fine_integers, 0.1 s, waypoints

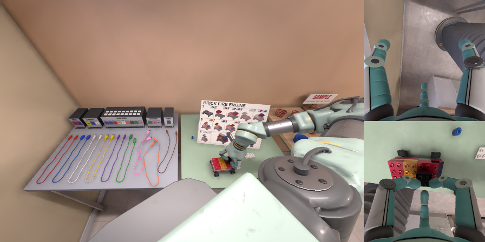R 226 -426 106, 1 0 -100, -77 -64 -1, 20, tips 0 -17 133, 16 9 133, -16 9 133. L 269 408 429, 0 0 -100, 25 -97 0, 142, tips 0 82 147, 71 -41 147, -71 -41 147. Base. Head -31 45. Camera 93 -42 724, 60 -36 -71, -51 -86 0
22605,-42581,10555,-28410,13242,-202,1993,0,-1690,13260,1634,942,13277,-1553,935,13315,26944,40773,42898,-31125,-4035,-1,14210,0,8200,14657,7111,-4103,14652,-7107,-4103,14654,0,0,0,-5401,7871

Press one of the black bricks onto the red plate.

23005,-42678,10542,-28340,13368,-209,540,0,-1154,13174,863,475,13140,-770,473,13174,27014,40798,42882,-31211,-3919,53,14210,0,8202,14656,7111,-4103,14652,-7108,-4104,14653,43,32,-1,-5532,7871
